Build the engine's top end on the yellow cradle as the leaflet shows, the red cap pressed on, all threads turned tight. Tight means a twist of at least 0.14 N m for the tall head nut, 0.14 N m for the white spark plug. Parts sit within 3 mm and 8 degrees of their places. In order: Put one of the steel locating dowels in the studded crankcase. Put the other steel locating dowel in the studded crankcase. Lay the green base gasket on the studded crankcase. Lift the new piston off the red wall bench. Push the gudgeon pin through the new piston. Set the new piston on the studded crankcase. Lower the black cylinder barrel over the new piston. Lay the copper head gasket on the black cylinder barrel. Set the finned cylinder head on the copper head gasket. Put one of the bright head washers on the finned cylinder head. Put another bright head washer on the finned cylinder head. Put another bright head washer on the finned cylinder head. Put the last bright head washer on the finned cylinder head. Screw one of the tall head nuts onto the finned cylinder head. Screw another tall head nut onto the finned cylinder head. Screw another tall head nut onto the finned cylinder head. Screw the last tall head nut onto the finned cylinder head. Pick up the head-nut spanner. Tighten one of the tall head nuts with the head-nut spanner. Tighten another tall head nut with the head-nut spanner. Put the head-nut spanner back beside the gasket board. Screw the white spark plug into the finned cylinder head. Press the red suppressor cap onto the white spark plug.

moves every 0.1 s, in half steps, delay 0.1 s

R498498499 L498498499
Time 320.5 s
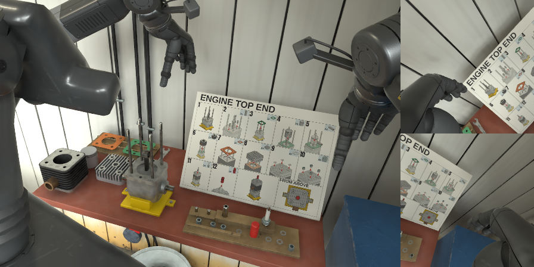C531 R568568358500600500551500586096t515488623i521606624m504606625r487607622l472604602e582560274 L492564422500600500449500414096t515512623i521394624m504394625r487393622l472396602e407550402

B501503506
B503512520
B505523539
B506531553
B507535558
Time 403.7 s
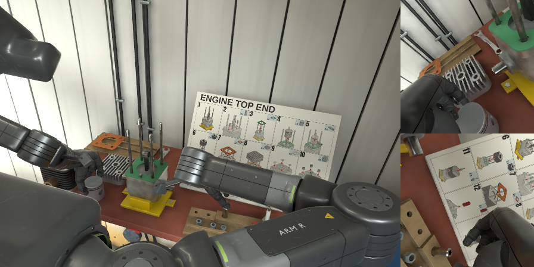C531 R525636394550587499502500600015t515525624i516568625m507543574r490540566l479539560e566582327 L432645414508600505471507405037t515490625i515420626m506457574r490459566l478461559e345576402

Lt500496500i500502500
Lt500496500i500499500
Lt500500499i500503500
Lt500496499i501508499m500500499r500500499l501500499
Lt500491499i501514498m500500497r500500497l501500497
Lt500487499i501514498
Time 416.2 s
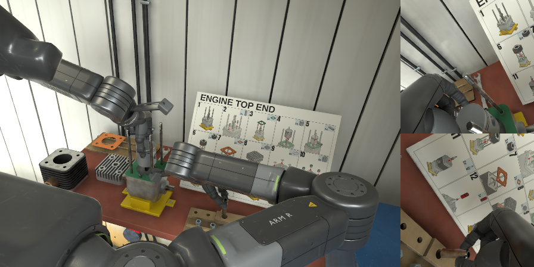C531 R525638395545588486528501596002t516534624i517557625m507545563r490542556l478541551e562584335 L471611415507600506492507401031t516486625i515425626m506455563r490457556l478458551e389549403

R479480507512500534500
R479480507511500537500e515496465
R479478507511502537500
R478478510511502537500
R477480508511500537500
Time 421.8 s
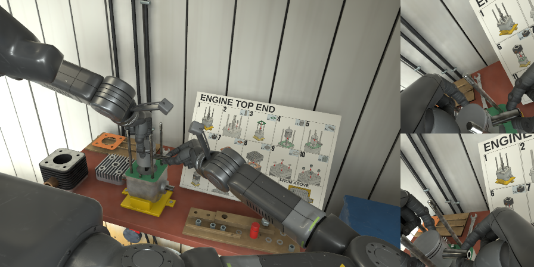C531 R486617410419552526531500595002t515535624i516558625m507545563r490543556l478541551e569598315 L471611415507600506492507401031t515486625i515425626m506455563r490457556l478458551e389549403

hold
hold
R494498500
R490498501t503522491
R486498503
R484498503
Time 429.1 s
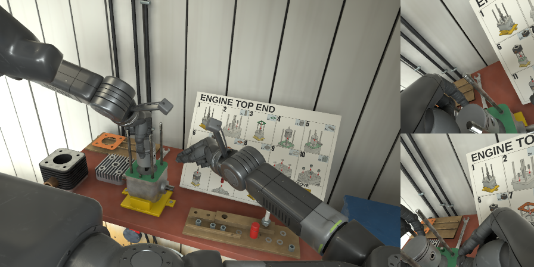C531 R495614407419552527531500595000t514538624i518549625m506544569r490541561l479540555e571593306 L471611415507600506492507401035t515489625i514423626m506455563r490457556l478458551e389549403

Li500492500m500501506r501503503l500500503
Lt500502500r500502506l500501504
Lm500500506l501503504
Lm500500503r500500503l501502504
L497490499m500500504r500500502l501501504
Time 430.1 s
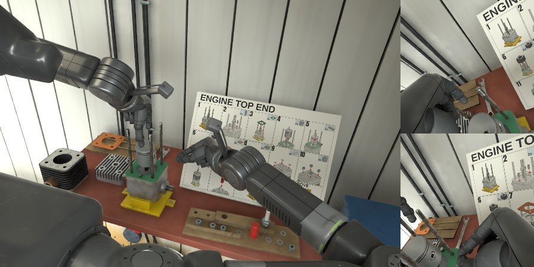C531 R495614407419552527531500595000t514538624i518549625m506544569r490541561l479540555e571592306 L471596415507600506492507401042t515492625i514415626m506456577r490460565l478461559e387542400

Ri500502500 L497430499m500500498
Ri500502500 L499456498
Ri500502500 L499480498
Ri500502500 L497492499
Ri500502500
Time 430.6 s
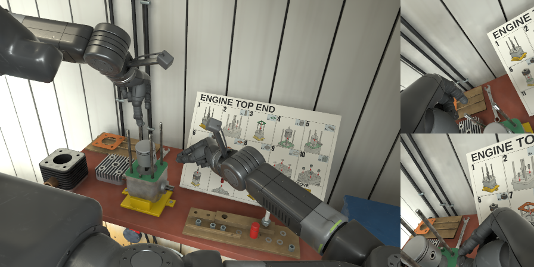C531 R495614407419552526531501595000t514538624i518549625m506544569r490541561l479540555e571593306 L471586415507600506492507401042t515492625i514415626m506456575r490460566l478461560e386539398

Ri500502500
Ri500502500 L497498499502502499500t500498500i501501500
Ri500502500 L499498498505510507500t500493500i501507500
Ri500502500 L499500496507520514500t500489500i500511500e506488492
Ri500502500 L501502496509526520500t500490500i500511500
Ri500502500 L500502494510528522500t500491500i500512500
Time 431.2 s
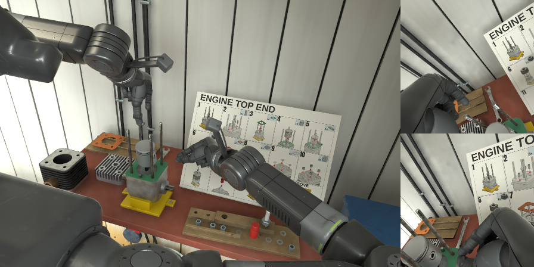C531 R495614407419552526531501595000t514538624i518549625m506544569r490541561l479540555e571592306 L471586415503600509485509402033t515486625i515421626m506456575r490460566l478461560e387538397

Ri500502500 L500502494509528520500t500491500i500513500
Ri500502500 L498502494509528520500t500491500i500506500
Ri500502500 L499502496511528519500i500504500
Rt500503499i500502500 L500500494511528519500t500496499i501507499m500500499
Ri500502500 L500502494509526520500t500498500i500503500
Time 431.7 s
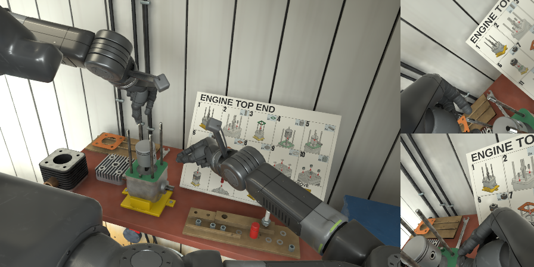C531 R495614407419552526531501595000t514538624i518549625m506544569r490541561l479540555e571592306 L471587414487597519458512410012t515473625i515435626m506456575r490460566l478461560e388537396

Ri500502500 L498502494509526520500t500498499i500503499
Ri500502500 L498504494509528520500t500494498i500505498m500500499r500500499l501500499
Ri500502500 L498504494509528520500t500499500i500500499m500500501r500500501l501500500
Ri500502500 L498504494509528520500t500497499i500503499m500500499r500500499l500500499
Ri500502500 L498504494509526520500t501493499i501506499m500500497r500500497l500500498
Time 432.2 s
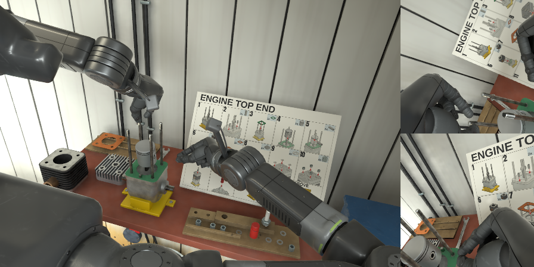C531 R495614407419552526531501595000t514537624i519549625m506544569r490541561l479540555e571592306 L471588413474591533433508426005t515468623i516441624m506456574r490460566l479461559e389536396

Ri500502500 L498506494509526520500t501490497i502510497e504494494
Ri500502500 L498508494508526518500i501507498m500500497r500500497l501499497
Ri500502500 L498510494507522514500t499507502i498491502m500500502r500500502l500500502
Rt500504499i500502500 L498512494506516513500t499508503i498489503m500501503r500499503l500500502
Ri500502500 L497518497505510507500
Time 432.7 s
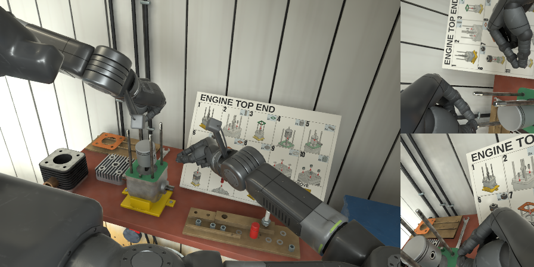C531 R495614407419552526531500595000t514537624i519549625m506544569r490541561l479540555e571593306 L471591413469583546418501443000t516464623i516444624m506456572r490460564l479461558e390536395

Ri500502500 L497520497m500500502r500500502l500500501
Ri500502500 L497512499
Ri500502500
Ri500502500 L497498499
Ri500502500
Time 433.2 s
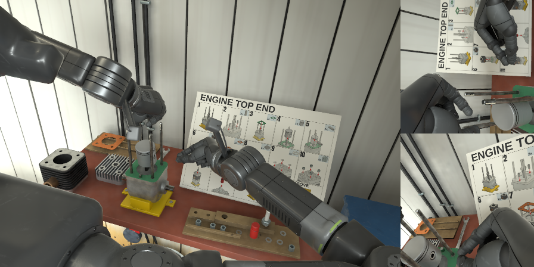C531 R495614407419552526531500595000t514538624i519549625m506544569r490541561l479540555e571593306 L471594413469582548416500445007t515469625i515438625m506456575r490460566l478461559e390537396

Ri500502500
Ri500502500
Ri500502500 L497502499
Ri500502500 L497508499
Ri500502500 L497520499
Ri500502500 L497534499
Ri500502500 L497542499
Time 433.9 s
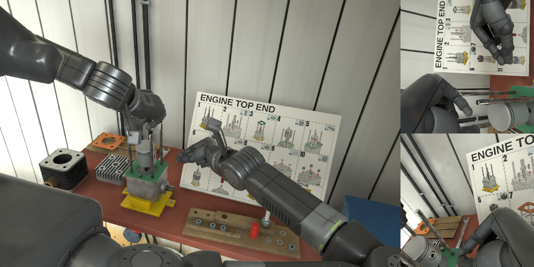C531 R495614407419552527531500595000t514538624i519549625m506544569r490541561l479540555e571593306 L471597413468582548416500445007t515469625i515438625m506456575r490460566l478461559e390538397

Ri500502500 L497544499500498500500e513514508
Ri500502500 L497536499
Ri500502500 L497524499
Ri500502500 L497514499
Ri500502500 L499504503
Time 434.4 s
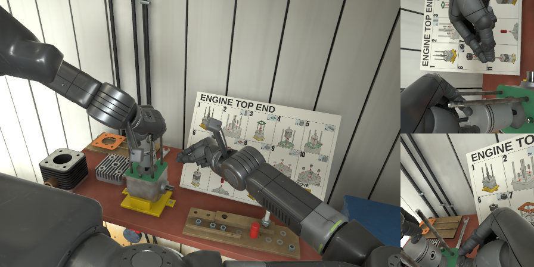C531 R495614407419552527531500595000t514538624i519549625m506544569r490541561l479540555e571593306 L470607413468582548417500444007t515469625i515438625m506456575r490460566l478461559e393542399

Ri500502500 L499502503
Ri500502500 L499502504
Ri500502500
Ri500502500
Ri500502500
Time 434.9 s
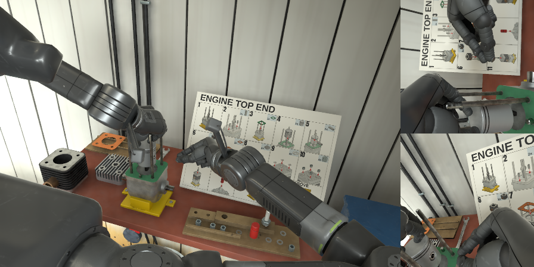C531 R495614407419552527531500595000t514538624i519549625m506544569r490541561l479540555e571593306 L471607414468582548417500444008t514470625i515438625m506456575r490460566l478461559e393542399

Ri500502500 Lt502498499
Ri500502500
Ri500502500 L498496501
Ri500502500 L497488499t502497499
Ri500502500 L497468499i500501500
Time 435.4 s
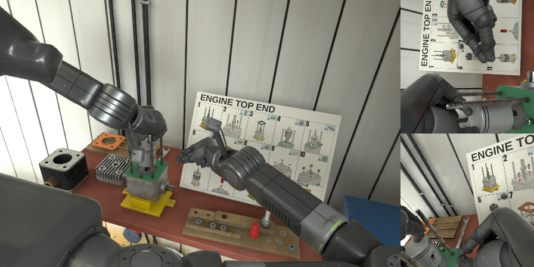C531 R495614407419552526531501595000t514538624i519549625m506544569r490541561l479540555e571593306 L471607414468582548417500444007t515469624i515437625m506456575r490460566l478461559e393542399

Ri500502500 L497442499t501495499i501506499m500500498r500500499l501500499
Ri500502500 L497420499t500493498i501509497m500500497r500500497l501500497e484462478
Ri500502500 L497410497t499502501i499499500m499500500r500499500l500500501
Ri500502500 L497420499i499495501m500500501r500500501l500500501
Ri500502500 L497446499m500500502l500500502
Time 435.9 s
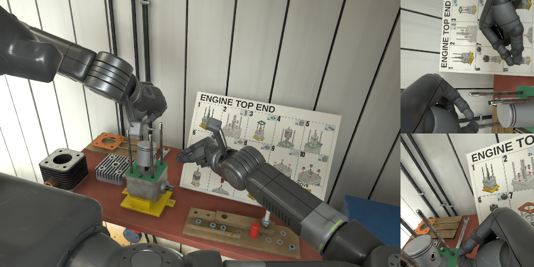C531 R495613407419552527531500595000t514538624i519549625m506544569r490541561l479540555e571592306 L471590413468582548417500444001t515465623i516442624m506456573r490460565l479461559e390536395

Ri500502500 L498468501
Ri500502500 L497486499
Ri500502500
Ri500502500
Ri500502500
Ri500502500
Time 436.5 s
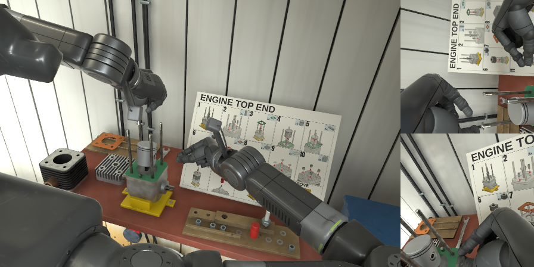C531 R495614407419552526531500595000t514538624i519549625m506544569r490541561l479540555e571592306 L471584414468582548417500444006t515469624i515438625m506456575r490460566l479461560e389533394

Ri500502500 L497500499500502500500
Ri500502500 L498504501503504501500
Ri500502500 L499512503505508502500
Ri500502500 L501526502510512505500
Ri500502500 L501536504511512507500
Ri500502500 L501538502508508506500
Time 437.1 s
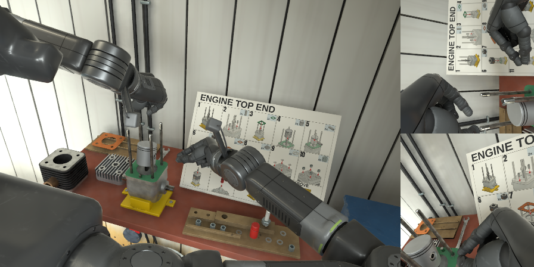C531 R495614407419552526531500595000t514538624i519549625m506544569r490541561l479540555e571592306 L471589414469578554413500450006t515469624i515438625m506456575r490460566l479461560e390535395

Ri500502500 L498532501
Ri500502500 L497518497
Ri500502500
Ri500502500
hold
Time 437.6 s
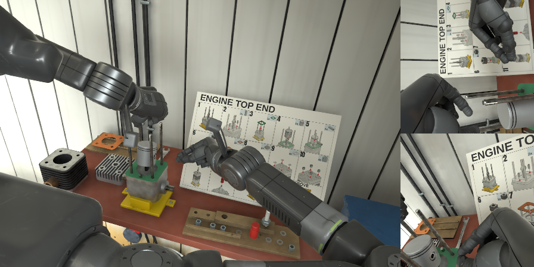C531 R495614407419552526531500595000t514538624i519549625m506544569r490541561l479540555e571592306 L472594415469577556412500452006t515469624i515438625m506456575r490460566l479461560e391537396

L498498501
L498506501e501496497
L497516499e503502501
L497530497500502500500e506510506
L497542499
L497544499
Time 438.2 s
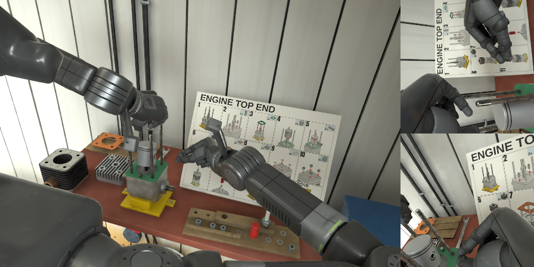C531 R495614407419552527531500595000t514538624i519549625m506544569r490541561l479540555e571592306 L472599415469577557412500453006t515469624i515438625m506456575r490460566l479461560e392539397

L497540499
L497526499
L497516497
L496506495
L495502493
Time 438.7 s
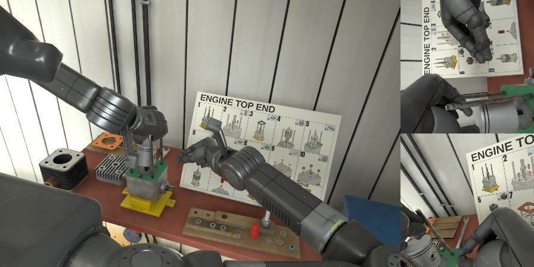C531 R495614407419552526531501595000t514538624i519549625m506544569r490541561l479540555e571592306 L472607415469577557412500453006t515469624i515438625m506456574r490460566l479461560e393542399

L495502493
L495502493t502500500
L495502493
L495502493t503500500
hold
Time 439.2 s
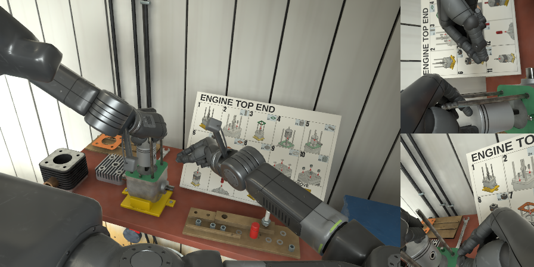C531 R495614407419552527531500595000t514538624i519549625m506544569r490541561l479540555e571592306 L471607413469577557412500453006t513468624i515438625m506456575r490460566l479461560e394542399

Lt504501501
hold
hold
hold
L497494499t504501500
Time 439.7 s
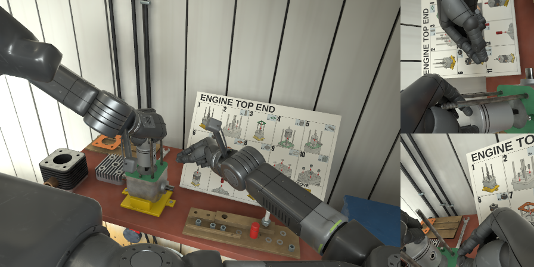C531 R495614407419552526531500595000t514538624i519549625m506544569r490541561l479540555e571592306 L471607413470576557412500453006t514468624i515438625m506456575r490460566l479461560e394542399

L497482499
L498456501
L496430501t499500500e483470483
L497414499t498500500e479462478
L497412499t497500500e481464477
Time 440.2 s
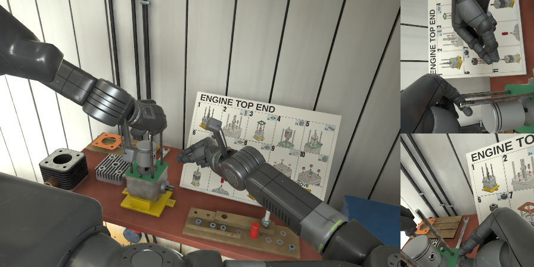C531 R495614407419552526531501595000t514538624i519549625m506544569r490541561l479540555e571593306 L471597413469577557412500453007t517469625i515438625m506456575r490460566l479461560e390536396

L497430499
L497456499
L497480499
L497490499
hold
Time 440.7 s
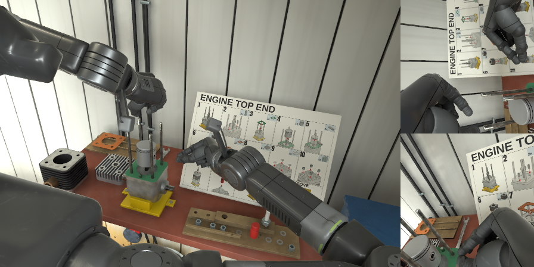C531 R495614407419552526531501595000t514538624i519549625m506544569r490541561l479540555e571592306 L471585413469577556412500453007t515469624i515438625m506456575r490460566l479461560e388533393

L497498499
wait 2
L497500499
hold
L497500499
hold
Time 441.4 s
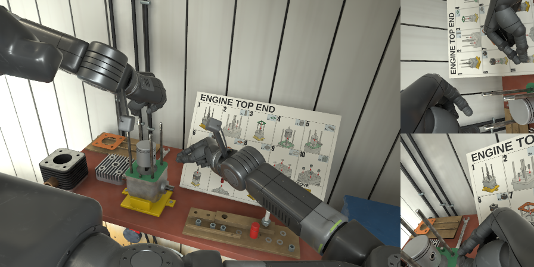C531 R495614407419552526531500595000t514538624i519549625m506544569r490541561l479540555e571592306 L471585413469577556412500453007t515469624i515438625m506456575r490460566l479461560e388533393

hold
hold
L497514499500492500500
L498530501501486497500
L500542500502486499500
L500544500500492500500
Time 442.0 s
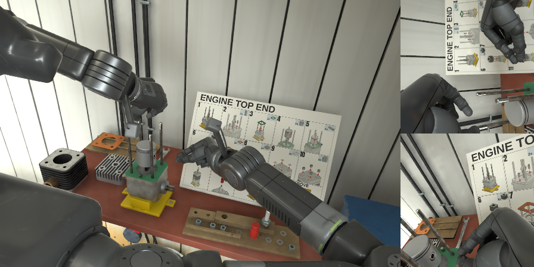C531 R495614407419552527531500595000t514538624i519549625m506544569r490541561l479540555e571592306 L471589413467577555415501447007t515469624i515438625m506456575r490460566l479461560e391534394

Ri499501500 L497530499
hold
hold
Ri500502500
Ri500502500
Ri500502500
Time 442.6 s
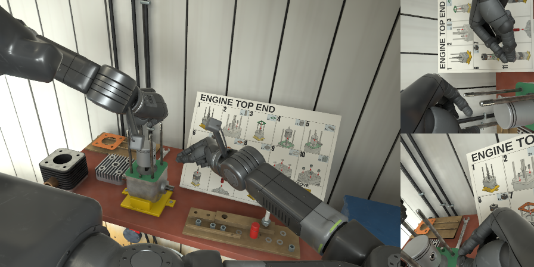C531 R495614407419552526531500595000t514538624i518549625m506544569r490541561l479540555e571592306 L471595413465577554416500446007t515469624i515438625m506456575r490460566l479461560e394536395

Ri500502500
Ri500502500 L498496501
Ri500502500
Ri500502500
Ri500502500
Ri500502500
Ri500502500 L497502499
Ri500502500 L497508497e505496496
Ri500502500 L497520497
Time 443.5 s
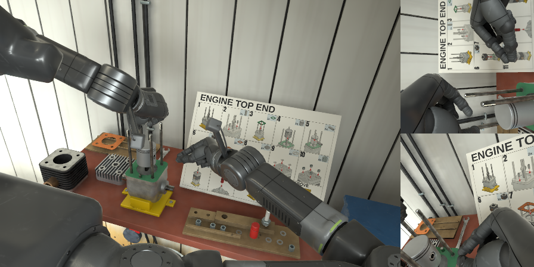C531 R495614407419552526531500595000t514538624i518549625m506544569r490541561l479540555e571592306 L471595414465577554416500445007t515469624i515438625m506456575r490460566l479461560e394536395

Ri500502500 L497532499500498500500
Ri500502500 L497542499
Ri500502500 L497546499
Ri500502500 L497536497
Ri500502500 L497524497
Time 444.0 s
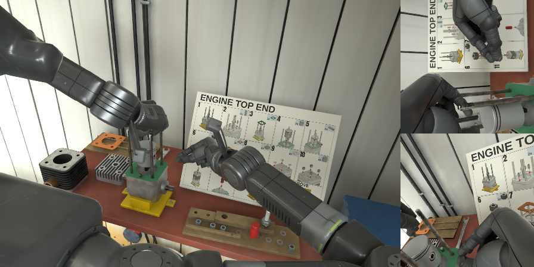C531 R495614407419552526531501595000t514538624i518549625m506544569r490541561l479540555e571592306 L471604414464577553417500445007t515469624i515438625m506456575r490460566l479461560e396539397

Ri500502500 L497512497
Ri500502500 L497506497
Ri500502500 L496502495t501499500
Ri500502500 L497502497
Ri500502500
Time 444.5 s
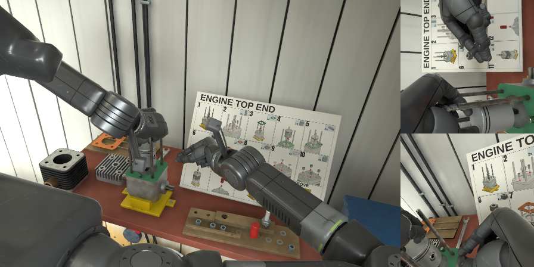C531 R495614407419552527531500595000t514538624i519549625m506544569r490541561l479540555e571592306 L471607413464577554417500445007t514469624i515437625m506456575r490460566l479461560e397541398

Ri500502500
Ri500502500 Lt502500500
Ri500502500 L497498497
Ri500502500 L497490497
Ri500502500 L497470499t502500500
Ri500502500 L498442501e486472484
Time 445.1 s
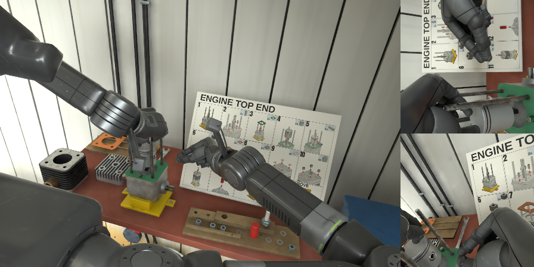C531 R495614407419552526531501595000t514538624i519549625m506544569r490541561l479540555e571593306 L471605413464577553417500445007t516469624i515438625m506456575r490460566l479461560e397540397

Ri500502500 L497422499t499500500e482464479
Ri500502500 L497408497t499500500e479464478
Ri500502500 L497420497e483472483
Ri500502500 L498444501e491480486
Ri500502500 L498468501e495490493
